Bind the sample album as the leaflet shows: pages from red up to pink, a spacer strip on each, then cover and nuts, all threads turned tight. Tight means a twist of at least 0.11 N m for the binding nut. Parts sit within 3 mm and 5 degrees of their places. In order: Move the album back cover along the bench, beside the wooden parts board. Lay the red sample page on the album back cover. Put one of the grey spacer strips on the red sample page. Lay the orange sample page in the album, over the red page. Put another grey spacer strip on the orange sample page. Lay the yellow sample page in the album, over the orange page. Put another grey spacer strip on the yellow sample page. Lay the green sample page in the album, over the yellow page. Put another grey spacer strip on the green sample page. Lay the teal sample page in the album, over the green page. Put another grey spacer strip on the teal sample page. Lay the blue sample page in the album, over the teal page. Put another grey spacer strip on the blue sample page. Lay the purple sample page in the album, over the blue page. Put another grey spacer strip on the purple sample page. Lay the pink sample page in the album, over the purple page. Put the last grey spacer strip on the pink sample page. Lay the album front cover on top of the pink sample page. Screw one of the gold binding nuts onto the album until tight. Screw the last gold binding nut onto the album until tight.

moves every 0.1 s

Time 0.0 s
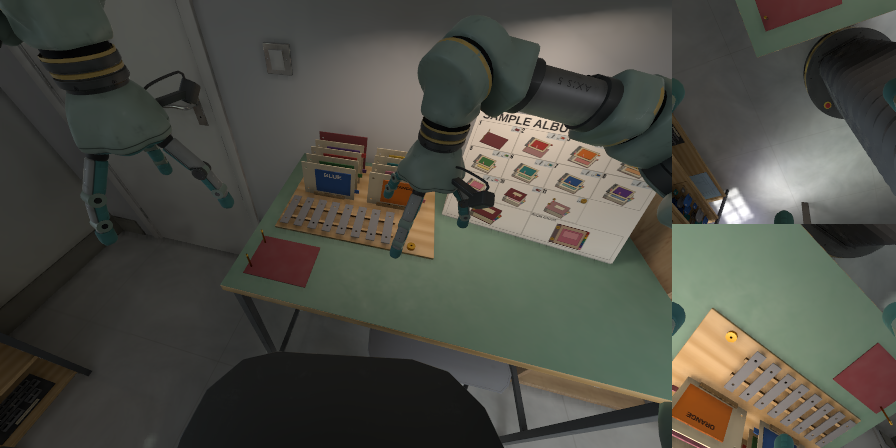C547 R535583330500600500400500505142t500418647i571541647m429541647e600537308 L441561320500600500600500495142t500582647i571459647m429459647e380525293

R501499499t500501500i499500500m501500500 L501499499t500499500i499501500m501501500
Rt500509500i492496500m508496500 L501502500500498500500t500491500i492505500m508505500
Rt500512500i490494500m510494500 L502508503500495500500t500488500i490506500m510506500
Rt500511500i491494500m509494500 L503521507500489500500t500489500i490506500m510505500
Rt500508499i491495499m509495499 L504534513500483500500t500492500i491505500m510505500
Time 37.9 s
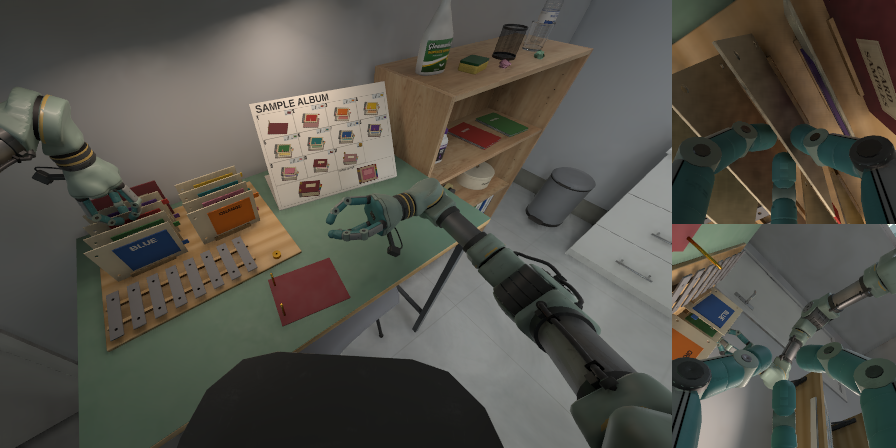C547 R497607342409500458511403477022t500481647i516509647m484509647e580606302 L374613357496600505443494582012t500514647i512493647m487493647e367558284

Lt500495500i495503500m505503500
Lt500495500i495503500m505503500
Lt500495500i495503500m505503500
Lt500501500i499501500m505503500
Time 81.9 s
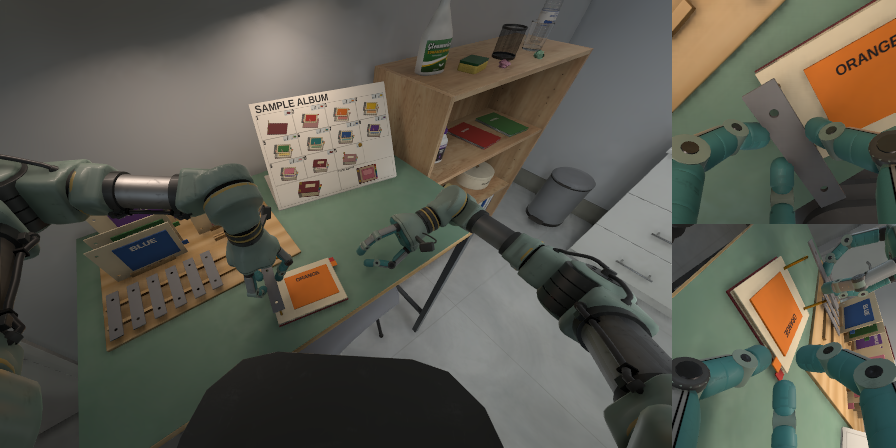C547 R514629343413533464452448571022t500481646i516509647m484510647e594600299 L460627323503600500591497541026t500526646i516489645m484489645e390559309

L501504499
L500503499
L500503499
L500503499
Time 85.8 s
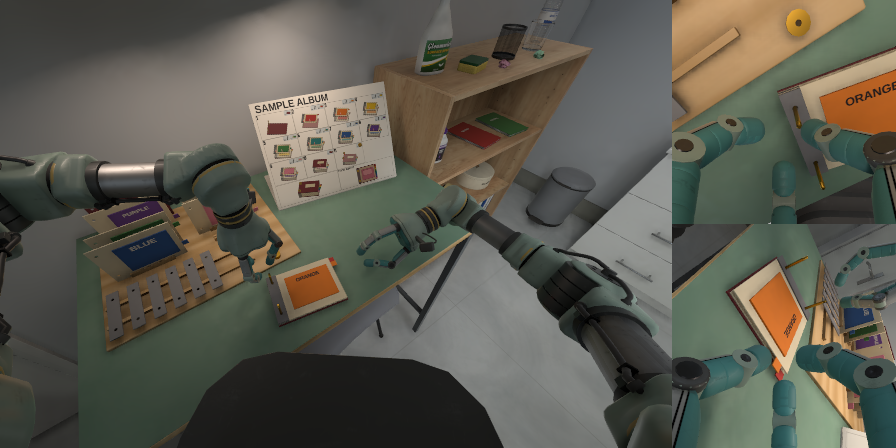C547 R514629343413533464452448571022t500481646i516509647m484510647e594600300 L454621332504600503581495559032t500524647i521488647m479488646e386557307

L463462550503463500500t500497500i495503500m504502500
L460466555503460500500t500495499i496502499m504502499
L459468556503459500500t500495499i496502499m505503499
L459471556504459500500t500501500i501500500m499500500
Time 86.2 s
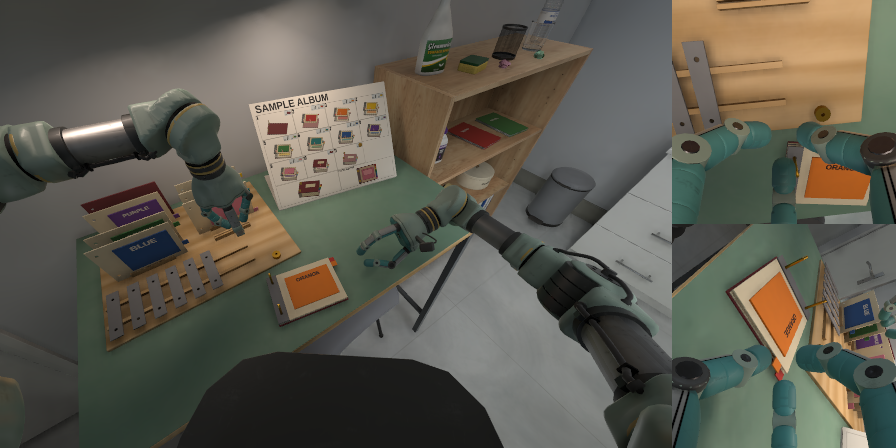C547 R514629343413533464452448571022t500481646i516509647m484510647e595600300 L442610349503600507550493586022t500519646i517490645m483490645e383551303

L459475556504459500500t500498500i497502499m503502499
L459483556504459500500t500501501i501500501m499499501
L460489557504459500500t500499500i498501500m502501500
L460495557504458500500t500501501i501499502m499499502
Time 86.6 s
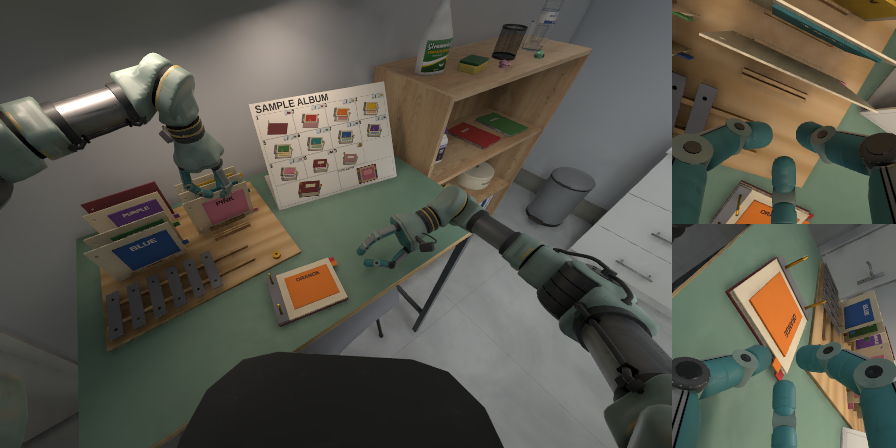C547 R514629343413533464452448571022t500481646i516509647m484510647e595600300 L425603371498599511495489599020t500519646i516491646m485491646e386549305

L460497556504459501500t500498499i498501499m502501499
L463499552504462501500t500501501i501499501m499499501
L468499545504467501500
L476499533503475501500t500501501
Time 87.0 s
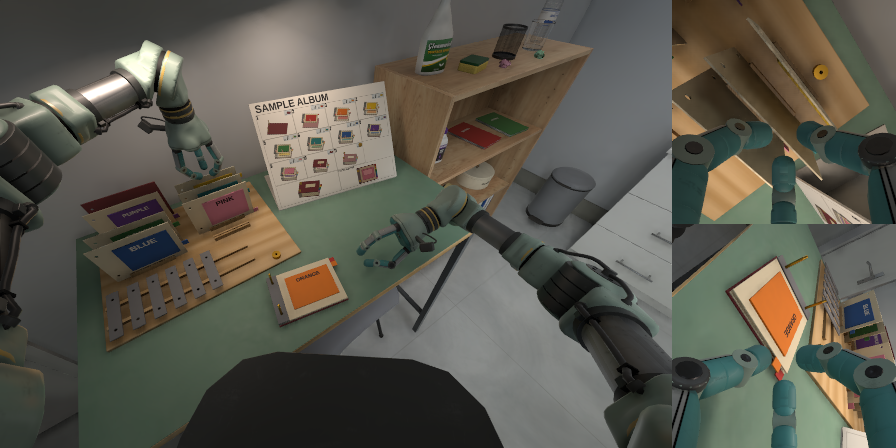C547 R514629342413533464452448571022t500481646i516509647m484510647e595600299 L413603388493599513456486589021t500519646i516491646m484491646e396549312

L484499522502483501500
L492499510
L498499503501497501500
hold
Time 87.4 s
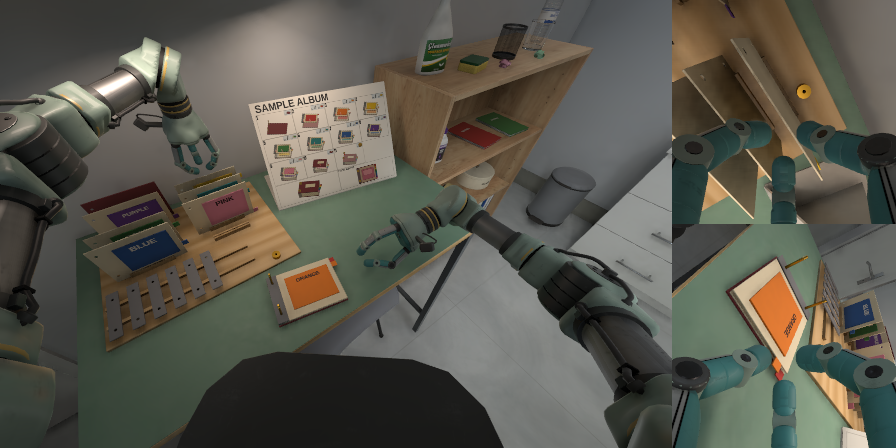C547 R514629342413533464452448571022t500481646i516509647m484510647e595600299 L409603394491599513443484581022t500519647i516490647m484490647e402549316

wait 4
L501499498
hold
hold
L501501498
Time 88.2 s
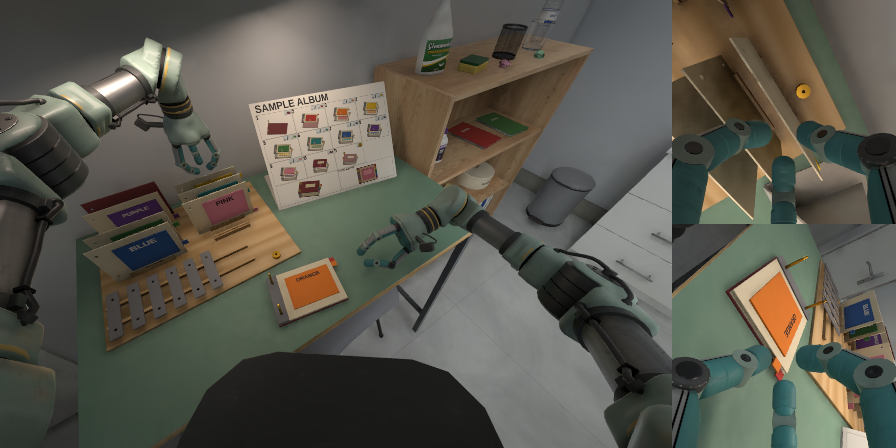C547 R514629342413533464452448571022t500481646i516509647m484510647e595600299 L409603394490599513443484581022t500519647i516490647m484490647e402549316

L500504498
L500510499
L499515499
L499518500500500499500
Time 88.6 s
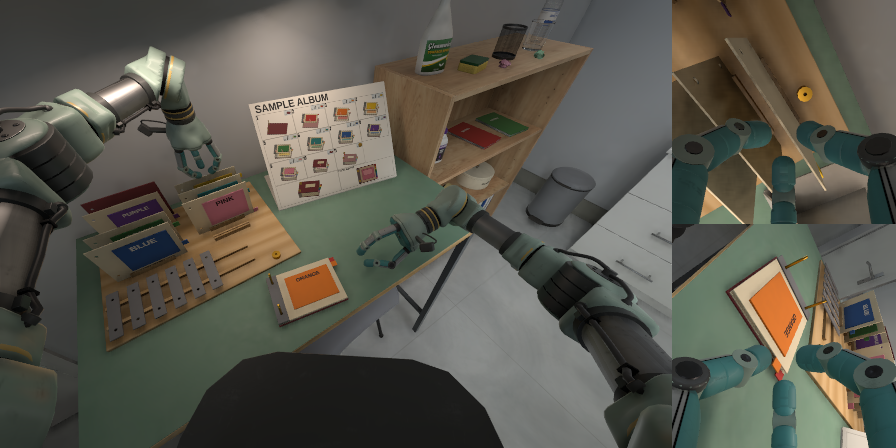C547 R514629342413533464452448571022t500481646i516509647m484510647e595600299 L409607394490599513443484581022t500519647i516490647m484490647e402551316

L499518500
L500515499
L501510499500500500500t500495500i496502500m504502500
Li496503500m504503500
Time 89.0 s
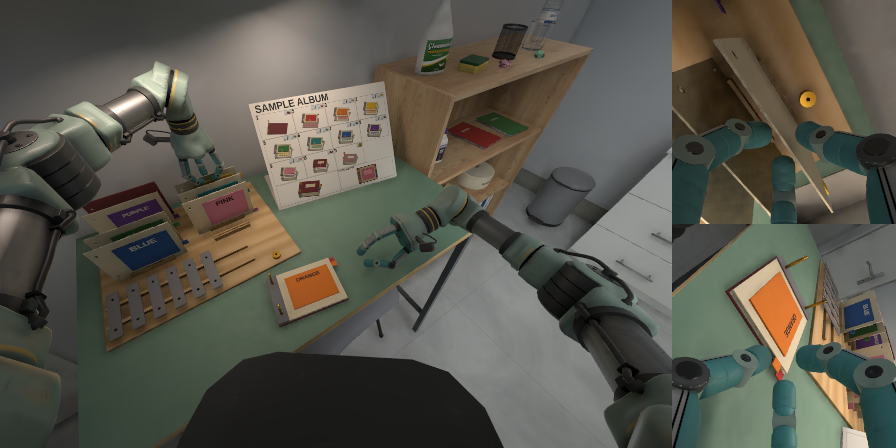C547 R514629342413533464452448571022t500481646i516509647m484510647e595600299 L408613395491599513443485581019t500517647i515491647m485491647e403555316

Lt500495500i495503500m504503500
Lt500495500i495503500m505503500
Lt500495500i495503500m505503500
Lt500495500i495503500m505503500
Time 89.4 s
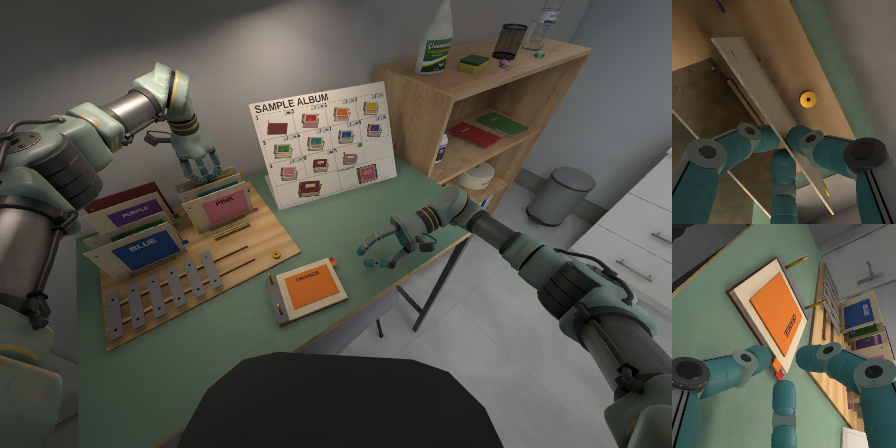C547 R514629342413533464452448571022t500481646i516509647m484510647e595600299 L408613395491599513443485581006t500511647i510494647m490494647e403555317

Lt500495500i495503500m505503500
Lt500500499i499501499m505503499
Lt500496498i495503497m505503497
L500499498t500489494i488508492m512508492
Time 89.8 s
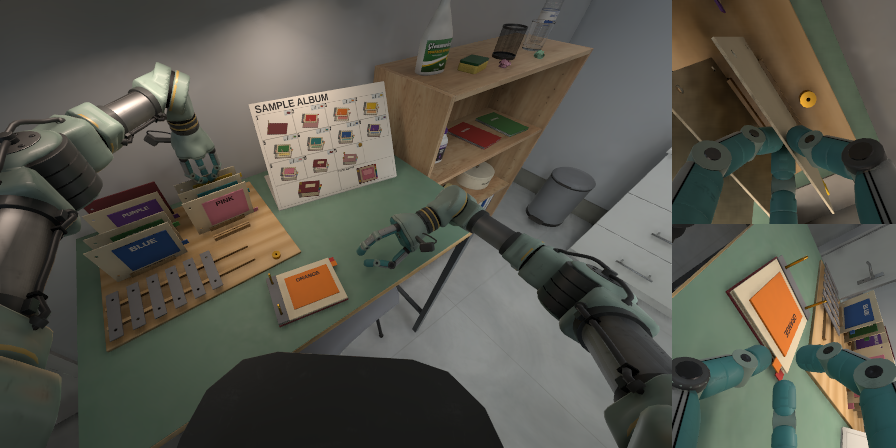C547 R514629342413533464452448571022t500481646i516509647m484510647e595600299 L408613395491599513443485581002t500511647i507495647m493496647e403555317

Lt500483491i482511487m517511487
Lt500482490i481512486m518512486
hold
Li481512486
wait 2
R500498498 Lm519512486
R499497498502500501500 L501495497
R497495498505499503500 L501491497
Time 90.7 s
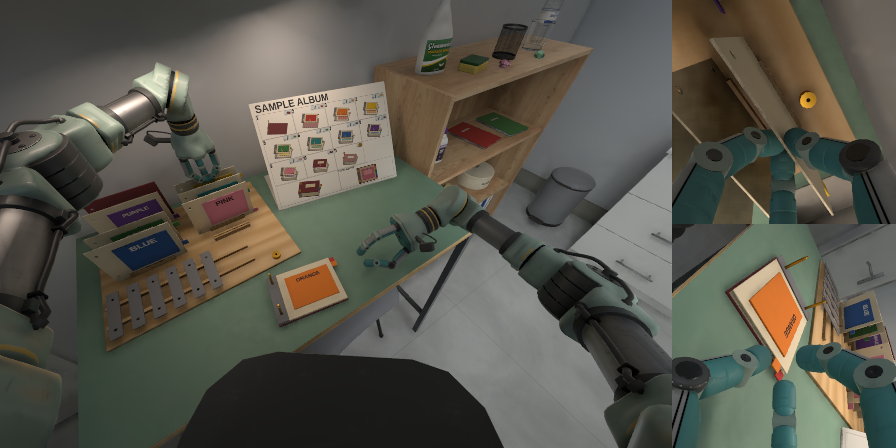C547 R514629342413533465452448570022t500481646i516509647m484510647e595600299 L408613395491599513443485581000t500509646i506496646m494496646e403555317

R495492498510498507500 L502483495502500501500
R492488497514497510500 L504474493504500503500
R489485497518496513500 L507463488509500506500e481488490
R488483497521495515500 L511454482513500509500
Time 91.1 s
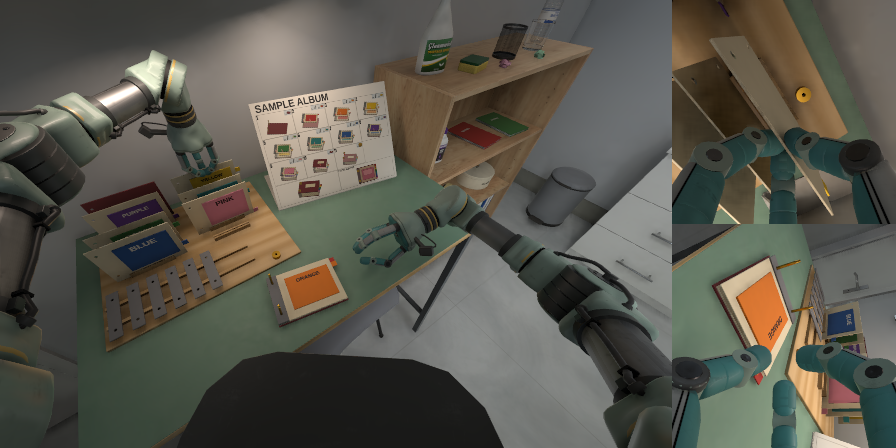C547 R511626342410529466456434560022t500481646i516509647m484510647e595601298 L409605393488598517444479580000t500508646i506496646m494496646e399551314

R487482497522495516500 L516451474516500511500
R487481497523495517500 L521451469518500512500
R487482497523495517500 L529458463514501510500
R487482498524494518500 L536467457509502507500
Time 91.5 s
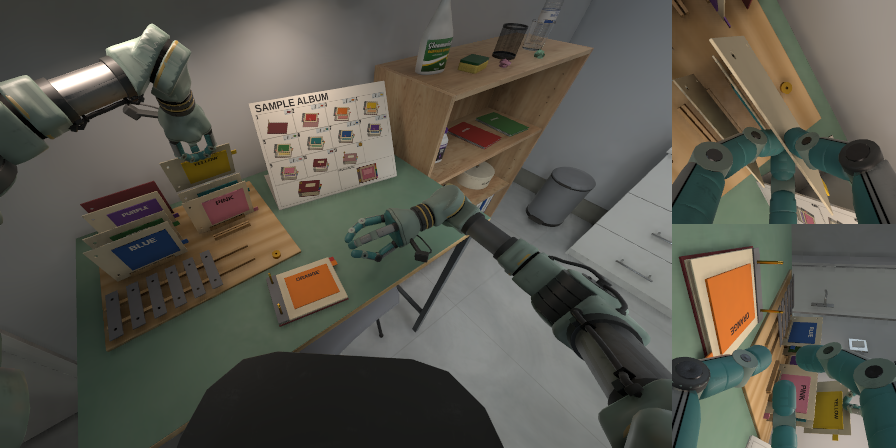C547 R506619342408520467468412536022t500481646i516509647m484510647e593604298 L416588385475590536448456574000t500508646i506496646m494496646e389544306

R487482498524494518500 L542479452500503502500
R487481498525494518500 L546489450493503497500
R486481498525495518500 L549496449486504493500
R486481498525495518500 L550501448482504490500
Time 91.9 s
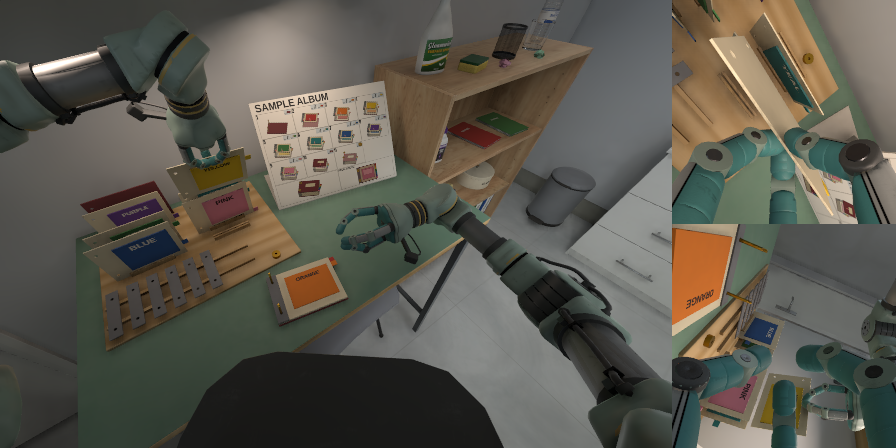C547 R502613341407509465488401506022t500481646i516509647m484510647e588606299 L431583368477591534451459577000t500508646i506496646m494496646e389538306

R486482498522495516500 L551505448479505489500
R488484498520495514500 L550509448477506487500
R491487498515496511500 L550511449475507487500
R494491498511498508500 L550513449475507486500
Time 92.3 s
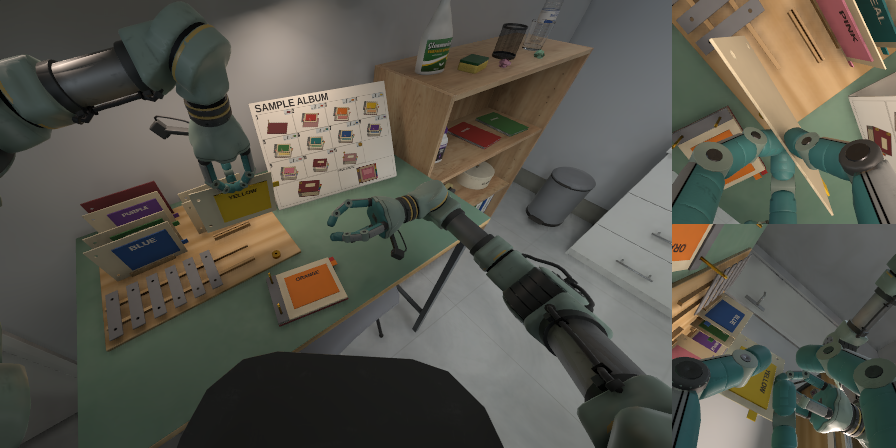C547 R497607341408502460506402481022t500481646i516509647m484510647e583606301 L448586350492599511452486587000t500508646i506496646m494496646e393540309

R497494498506499504500 L548512452476506487500
R499496498 L543511456478506488500
L534508466482504490500
L524506475487503493500
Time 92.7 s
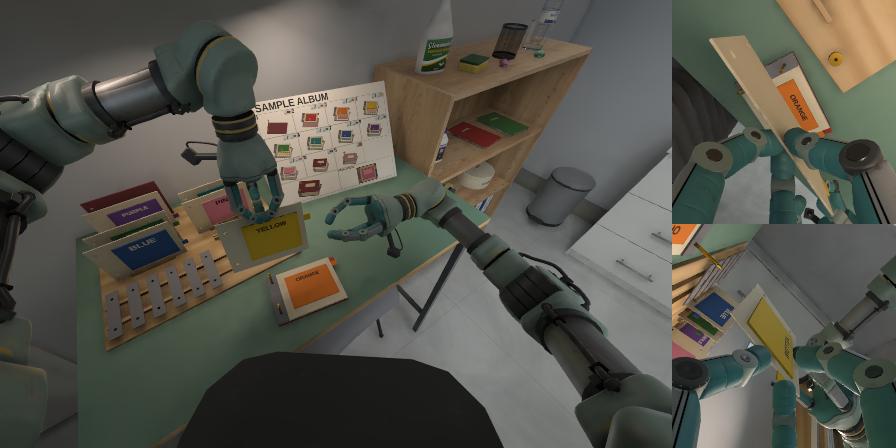C547 R496606341409500460510403476022t500481646i516509647m484510647e582606301 L464591334506599485459516590000t500508646i506496646m494496646e398548314

L513503486493501496500
L506500493497501498500
hold
hold
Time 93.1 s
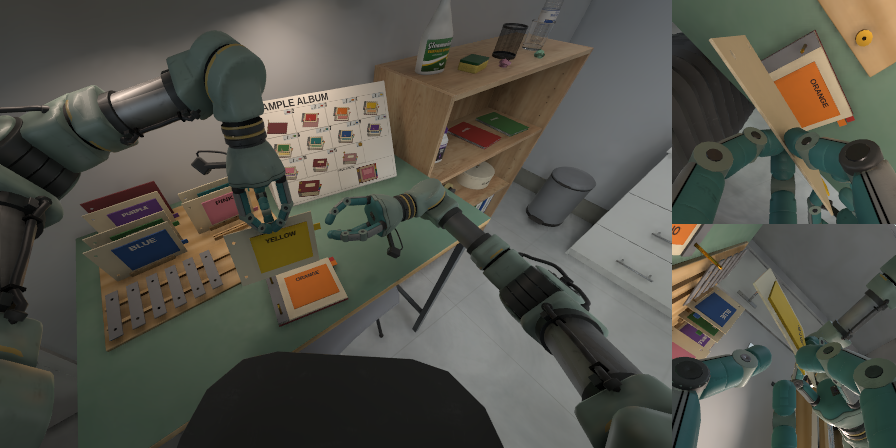C547 R496606341409500460510403476022t500481646i516509647m484510647e582606301 L467591331509597479460523589000t500508646i506496646m494496646e400550315

hold
R497498497 Lt500482489i478513483m521513483
R493498494499500500500 Lt500480487i476515481m523514481
R487498490498500500500 Lt500479487i476515480m524515480
R483498488
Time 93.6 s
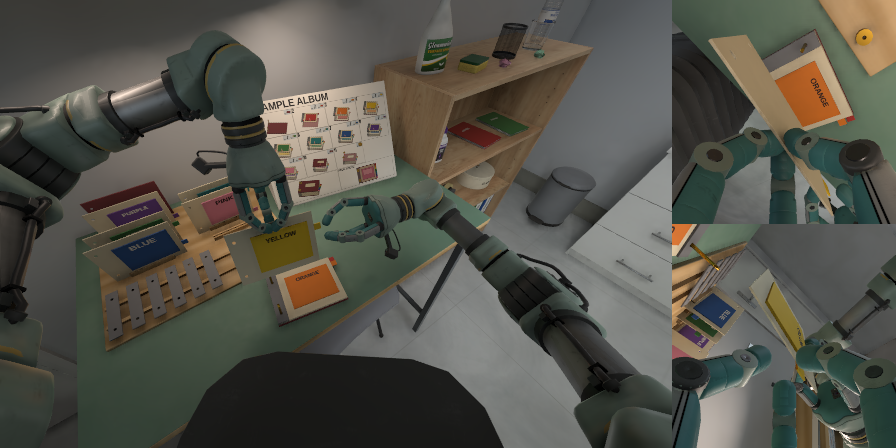C547 R494606340408500460510403477022t500481646i516509647m484510647e582607301 L467591331509597479460523589000t500508646i505496646m495496646e400550315

R480498488498500500500
R479498489
R479498490
R481499490
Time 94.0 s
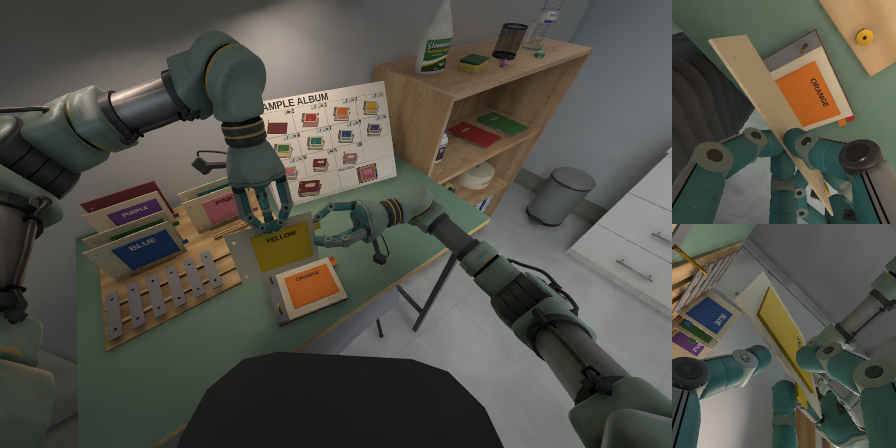C547 R487606336409499460510403479022t500481646i516509647m484510647e579610300 L467591331509597479460523589000t500508646i505496646m495496646e400550315

R486499492e489506499
R490499494t500504500i496498500m504497500
Rt500505500m505497500
Rt500505500i496498500
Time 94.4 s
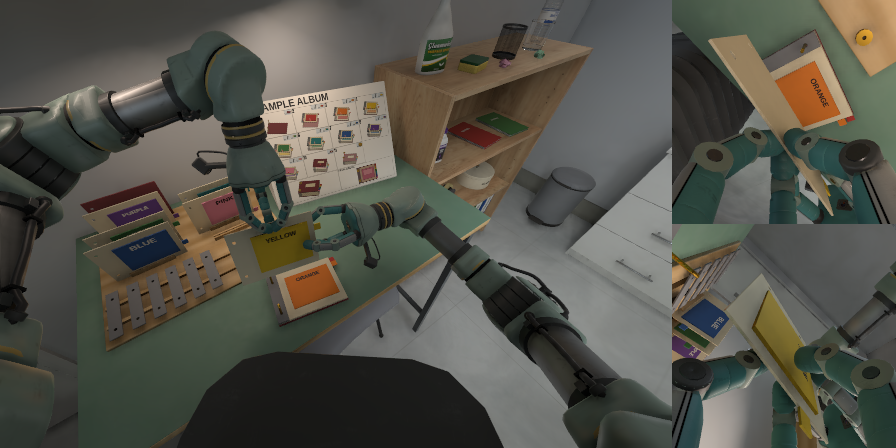C547 R483606334409499460510403479017t500484647i514508647m486508647e576612300 L468592331509597479460523589000t500508646i505496646m495496646e400550315

Rt500505500i495497500m505497499
Rt500505500m505497500
Rt500505500i495497500m505497500
Rt500505500i500500499m501500500
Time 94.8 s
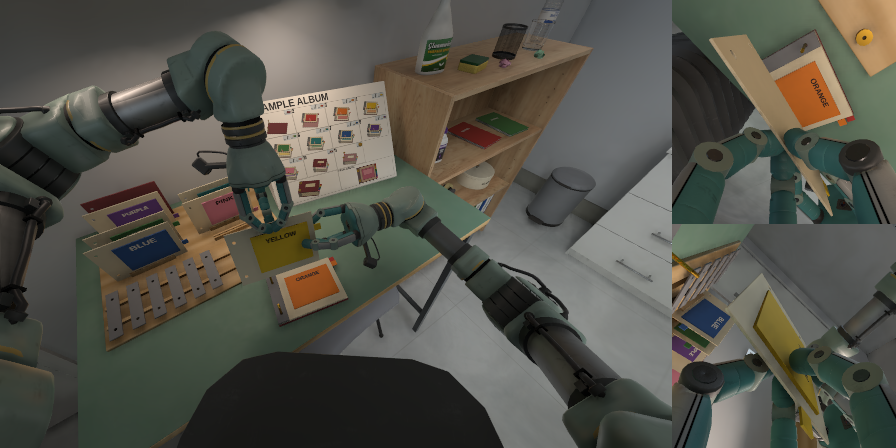C547 R483606334409499460510403479008t500488647i511506647m490506647e576612299 L468592331509597479460523589000t500508646i505496646m495496646e400550315

Rt500506499
Rt500507499
Rt500508495i487492493m512493493
Rt500514491i478486487m521488487
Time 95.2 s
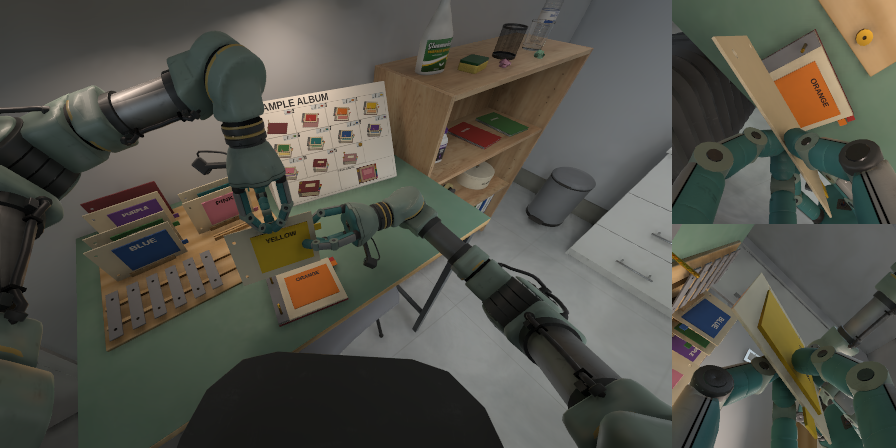C547 R483606334408499460510403479004t500493647i512508647m492505646e576612299 L468592331509597479461523589000t500508646i505496646m495496646e400550315

R500498498t500510492i481488489m517490489
Rt500512492i480488488m517491489
Rt500514492i479488487m518491488
Ri478488486
Rt500515491m519490487
Ri478487485 Lt500484491i481512486m519512486
Ri477487485m519490486 Lt500494497i493504496m507504496
Rt500516490i477487484m520490485 Lt500501500i501500500m499500500
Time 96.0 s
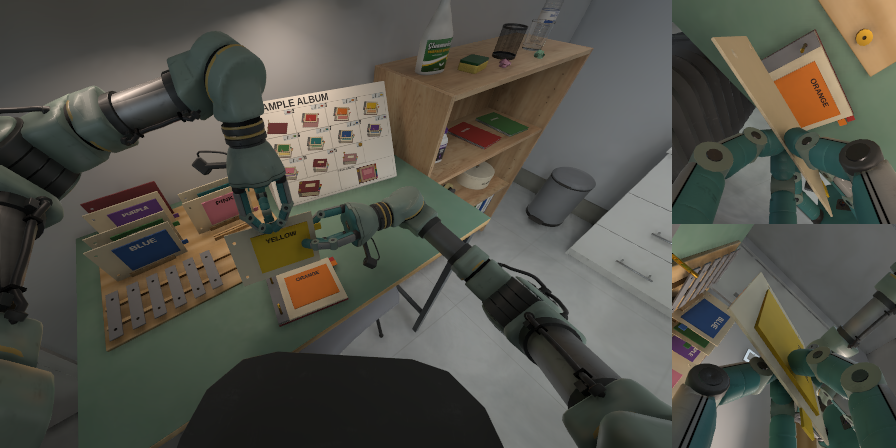C547 R483606334409499460510403479001t500493646i510505647m494502645e576612299 L468592331509597479460523589000t500509647i506496646m494495646e400550315

Ri476487484 Lt500502500i502499500m498499500
Rt500517490i476486483m521489485 Lt500503499i502499499m497499499
Rm521489484 Lt500503499i503498499m497498499
Rt500517489i475486482m522489484 Lt500507499i507497500m493497500
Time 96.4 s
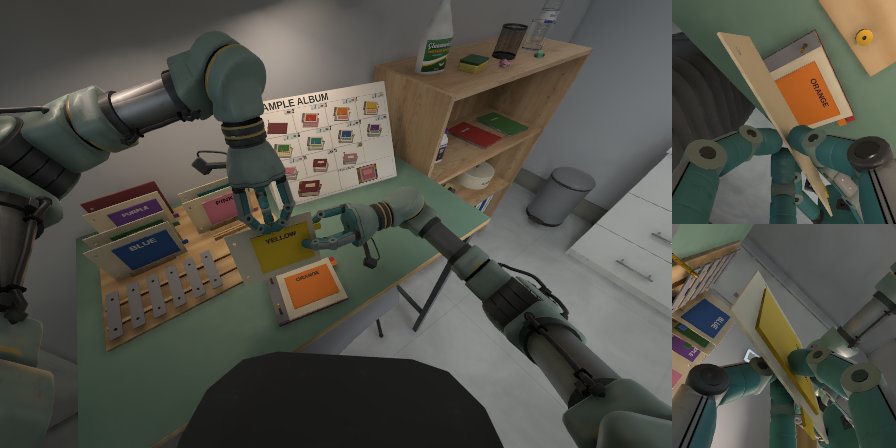C547 R483606334409499460510403479000t500493646i510505647m494502645e576612299 L467592331509597479460523589007t500513646i509494645m491494645e400550315

Rt500518489m522489483 Li507497501
Ri474485481 Lt500504500m495498501
Rt500518488m523488482 Lt500501501
Rt500519488i473485480 L500498499
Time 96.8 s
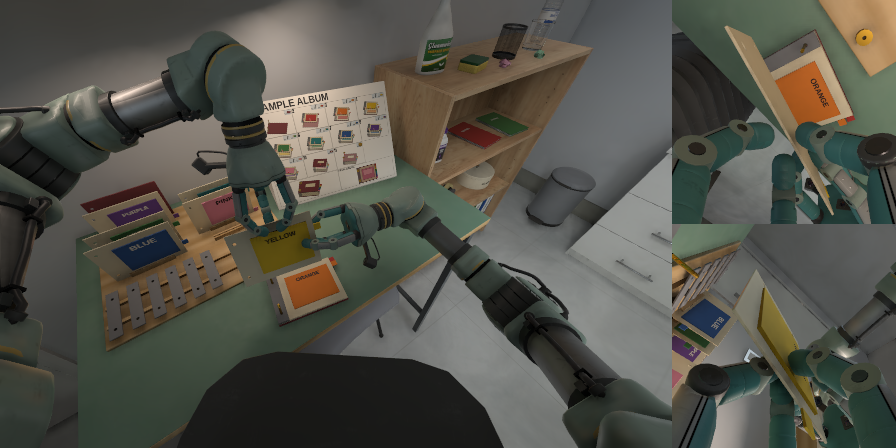C547 R483606334408499460510403479000t500493646i510506647m494502645e576612299 L468592331509597479460523589018t500518646i515492646m486492646e400550315

Ri473484480m524488481 L500491501
L499483503m499500500
L498477504
L498476504
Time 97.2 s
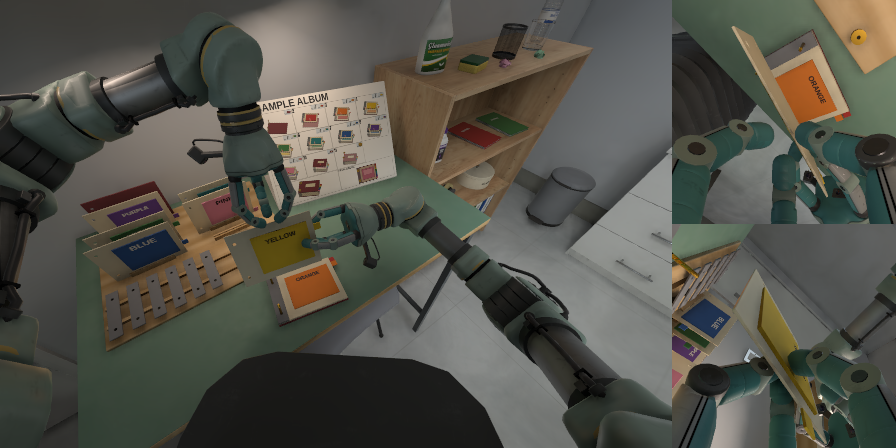C547 R483606334408499460510403479000t500493646i510506647m494502645e576612299 L467587332509597479460523589019t500518647i515491646m485491646e400547315

R502500499498500499500 L499483503
R503501499494501497500
R506504499488501493500 L500497499
R509506499483502490500
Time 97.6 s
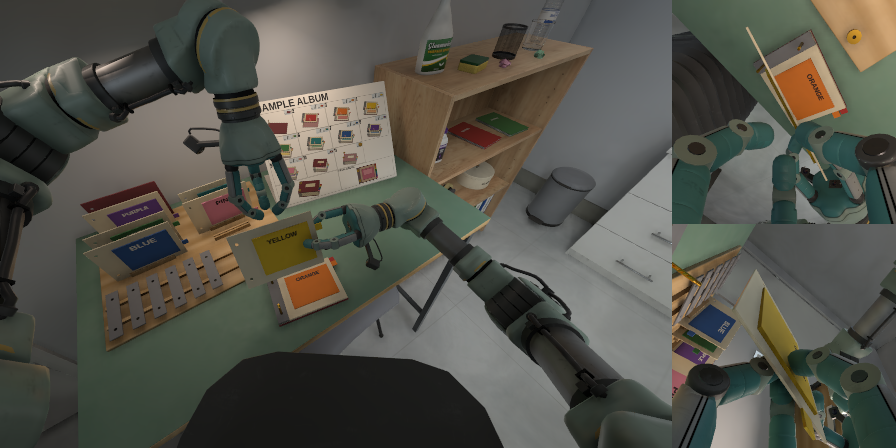C547 R484607334408501460505401488000t500493646i510506647m494502645e577612299 L467583333509597479460523589019t500518647i515491646m485491646e401544315

R512509499477502486500
R513511499473503484500
R514512499470503483500
R514511499469503482500 L500500499500499500500t500504500i504498500m496498500
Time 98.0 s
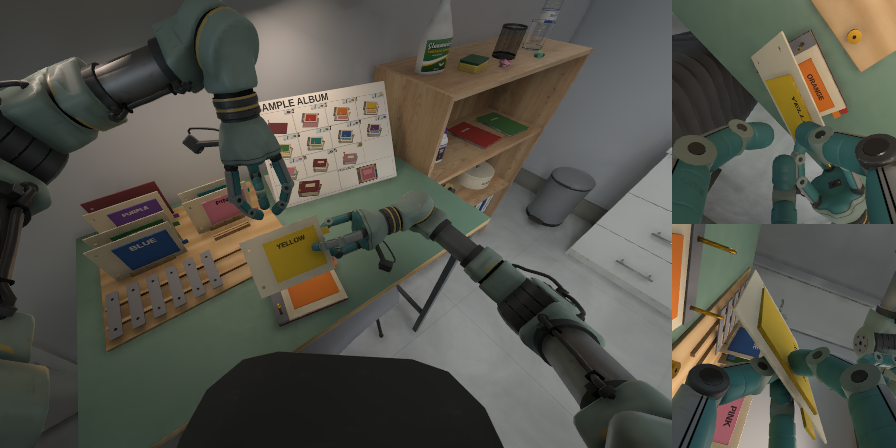C547 R488611335407506463485403521000t500493646i510506647m494502645e582611298 L467583333509597479460523589019t500518647i515491646m485491646e401544315

R514511499469503482500 L496504499500494501500t500512500i511493500m489493500
R514511499469503482500 L491510500499486503500t500512500i511494500
R514512500469503482500 L482521500497474506500e488521496
R514512500470503483500 L474532501496464508500i504498500e481531492
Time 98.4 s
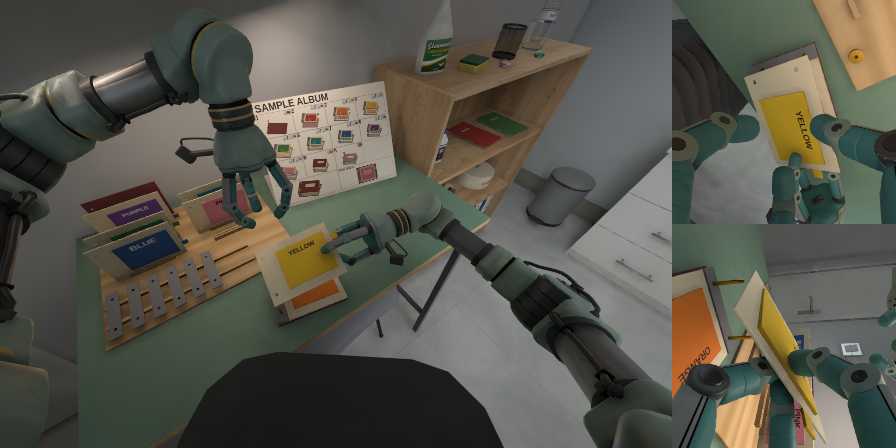C547 R493616335408513462467423555000t500493646i510506647m494502645e586608298 L463588333509597479443523579043t500530647i525486646m475485646e398547314

R512511500472502484500 L464543502496457509500
R511510500476502486500 L459550503496456509500m499500500
R507506499482501490500 L455553504496455510500
R505504499489501493500 L455553503497456510500
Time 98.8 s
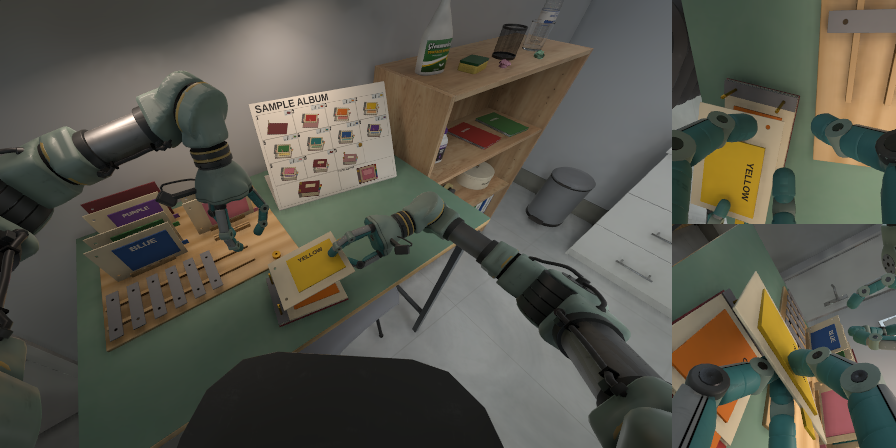C547 R497620335410517460458447574000t500493646i510506647m494502645e589605299 L448606335510597478408517536045t500531647i526485646m474485646e388560307

L455552503500455511500
R502499498498500498500 L455551502504455512500
L458547502509454512500
R501498498 L463540501512456512500
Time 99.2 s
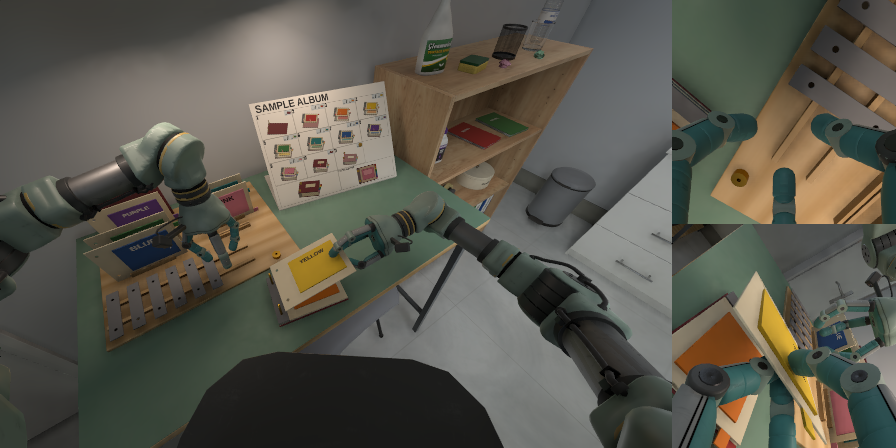C547 R497621335410518460457451576000t500493646i510506647m494502645e589605299 L433624336506599488402504482045t500531647i526485646m473485646e378572297

L472529500512464509500
L482518500510473506500
L491508500506485503500
hold
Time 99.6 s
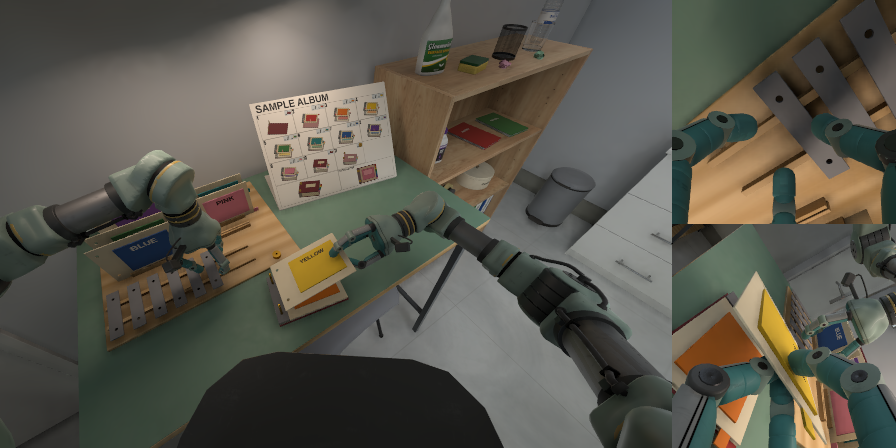C547 R497621335410518460457451576000t500493646i510506647m494502645e589605300 L426631337500600500411500453045t500531647i526485646m473485646e374577290

hold
L501499499
hold
R500499498500500501500
R499500498500501502500 L501501499
R497502497500501503500 L501504499
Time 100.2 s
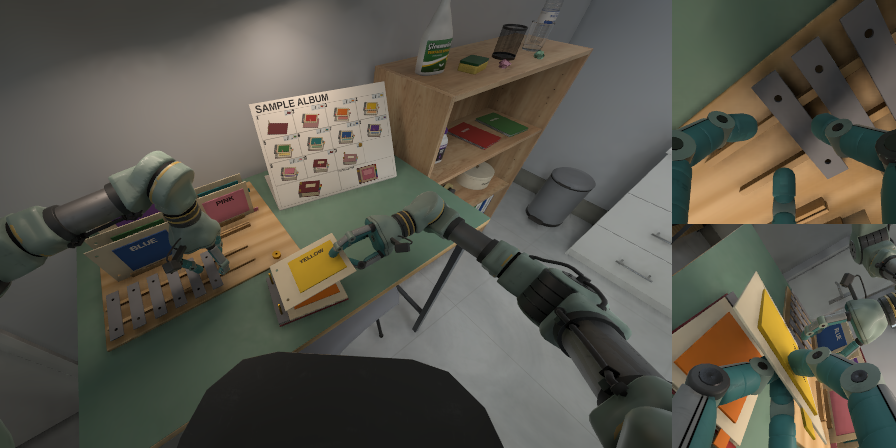C547 R497621335410517460457451576000t500493646i510506647m494502645e589605299 L426631337500600500412500453045t500531647i526485646m473485646e373577290

R494504495501502504500 L500508499500501500500
R491506494502502505500 L500511498
R491506494502503505500 L500511498
R493505496501502505500 L500509498
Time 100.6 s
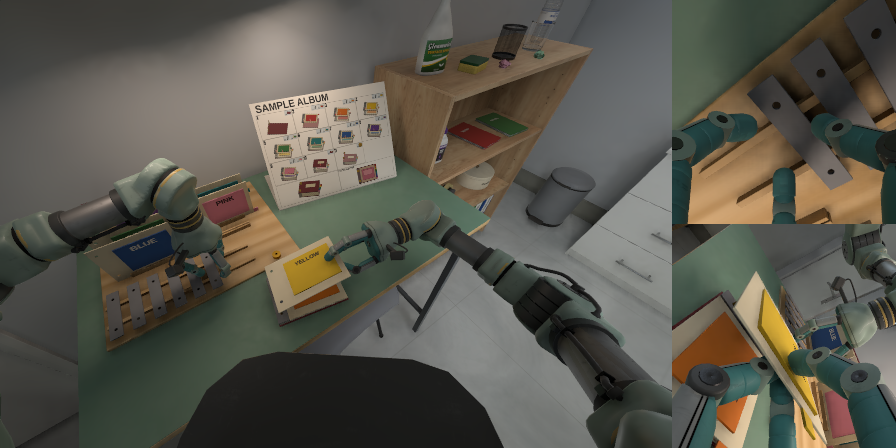C547 R494623334408513462462447576000t500493646i510506647m494502645e587609297 L425635337500600500411500454045t500531647i526485646m473485646e374579289

R497503497 L501507499
R499503498 L501506499
R501502499 L501505499
R501503499 L501503499
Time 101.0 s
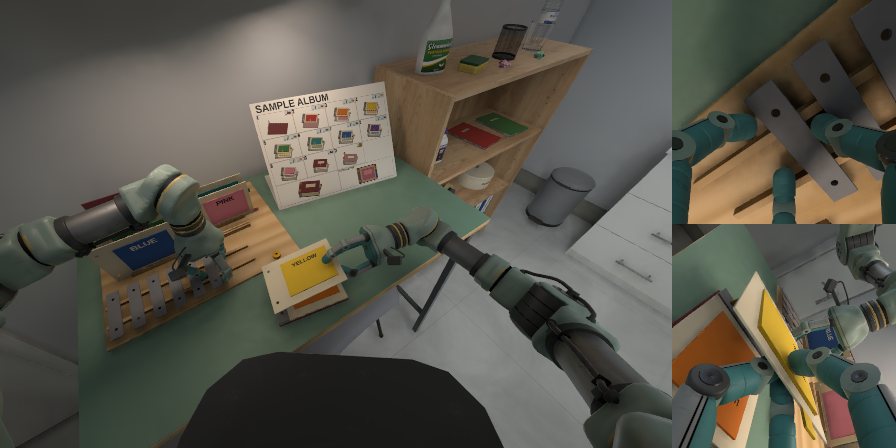C547 R493624334407510463464446576000t500493646i510506647m494502645e587611296 L426638337500600500411500454045t500531647i526485646m473485646e374581289

R501504499 L501501499
R500504498
R500505498501500500500
R501504498
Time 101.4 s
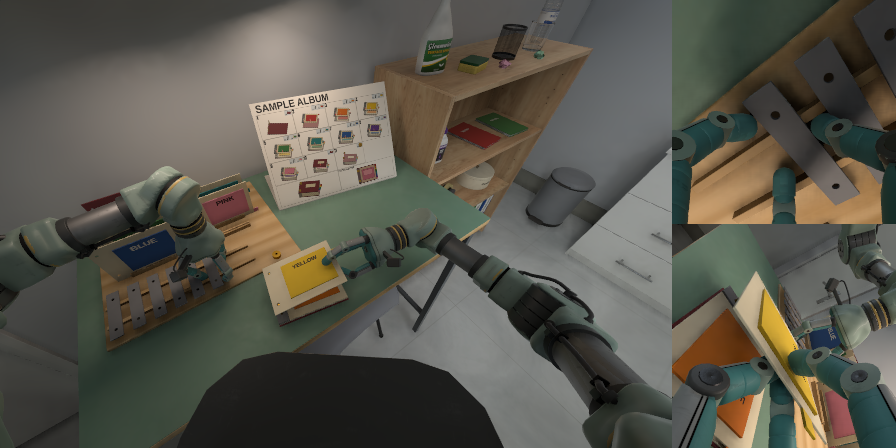C547 R493626334408511463464446576000t500493646i510506647m494502645e586611296 L426639337500600500411500454045t500531647i526485646m473485646e374581289

R501504499
R501502499
R500501499
hold
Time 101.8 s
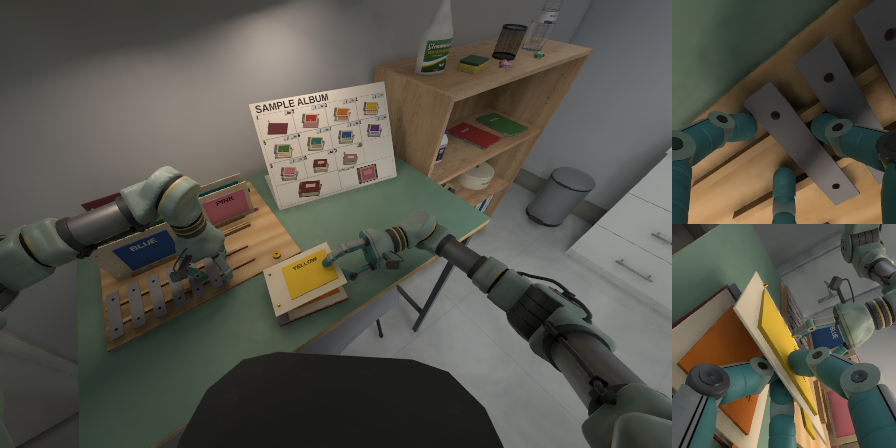C547 R493628334408511464464446576000t500493646i510506647m494502645e586611296 L426639337500600500411500454045t500531647i526485646m473485646e374581289

hold
hold
R501500498500500499500t500517490i476485482m522489484 Lt500495500i497502500m503502500
R501502498501500498500t500513492i480487486m517492488 Lt500494500i496502500m504502500
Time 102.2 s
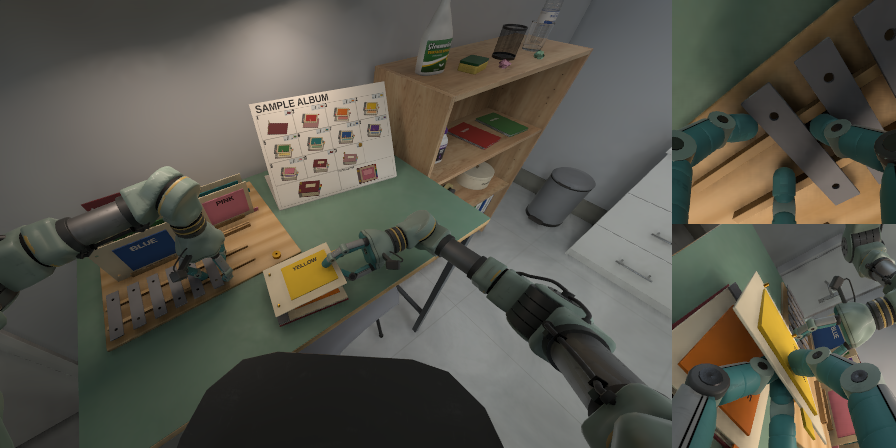C547 R493628334408511464463446576000t500493646i510506647m494502645e586611296 L426639337500600500411500454042t500528647i525486646m475485646e374581289

R500506498502500496500t500510494i483489489m514494491 Lt500494500i496502500m504502500
R500509498503500494500t500508495i486490491m512495493 Lt500494500i496502500m504502500
R500510498504500492500t500507496i487492492m510496494 Lt500499500i496502500m504502500
R501509498504501490500t500507497i489493494m509497496 Li500501500m504503500
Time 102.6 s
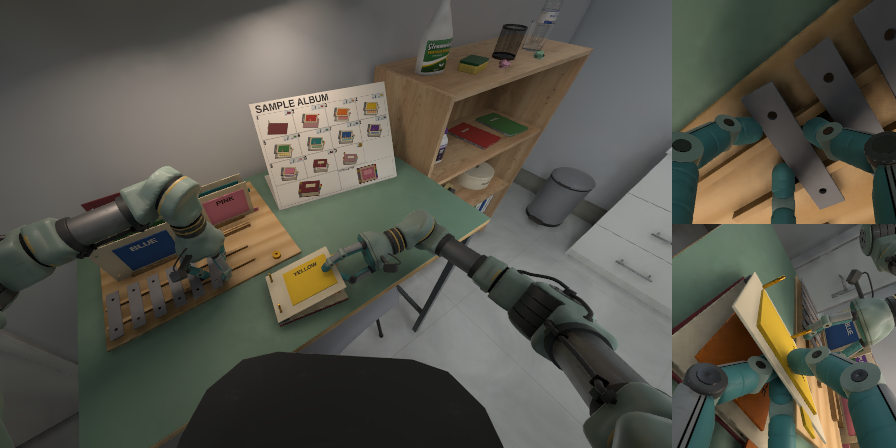C547 R493632333409520464459446574002t500491646i510505647m494501645e586611297 L426639337500600500411500454034t500525647i522487647m478487647e374581289

R501508499505501490500t500506497i490494494m508498496e502495503 Lt500500499i501500500m505503500
R502506499504500490500i490494495e501495504 Lm502502500
R501505499503500492500t500506497i491494495m507498496e499496504 Lt500494498i495503498m503503498
R501503499502500494500t500504498i493496496m505499497 Lt500492497i492505497m505504497
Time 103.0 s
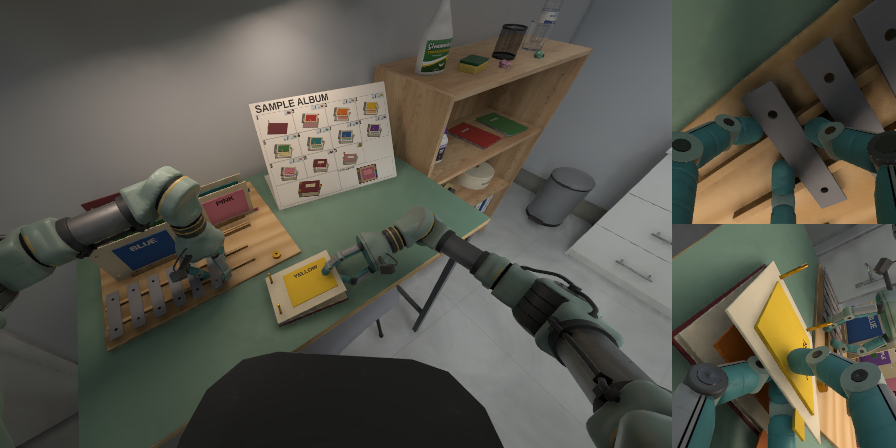C547 R493635334411531466454448572003t500491646i510505647m493501646e587609297 L426639337500600500411500454032t500525647i521487646m481488647e374581289

Rt500502499i498499499m502500499
Rt500499500i501500500m500501500 Lt500493498i495504499
Rt500498500i502501500m498501500 Li497504499m504504498
Rt500497500i503501500m497502500
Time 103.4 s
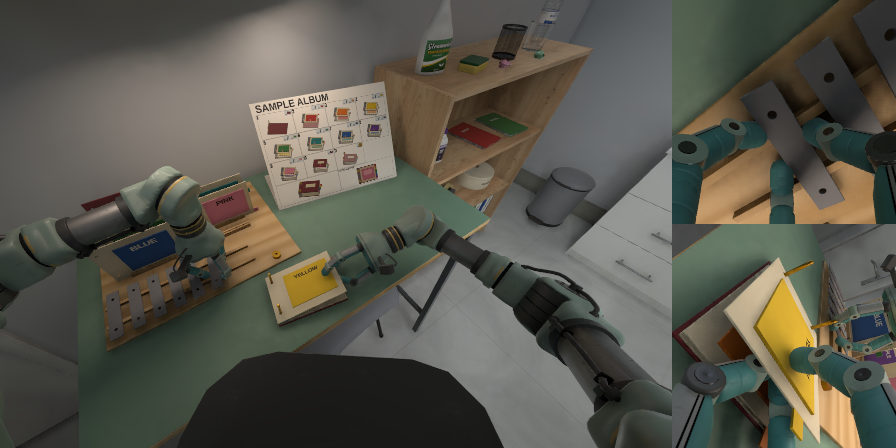C547 R493635334412533466453448571007t500489647i512506647m491502646e588608297 L426639337500600500411500454028t500524647i517488646m482488646e374581289

Rt500496500i503502500m496503500
Rt500495500i503503500m494505501
Ri501501500m496505501
hold
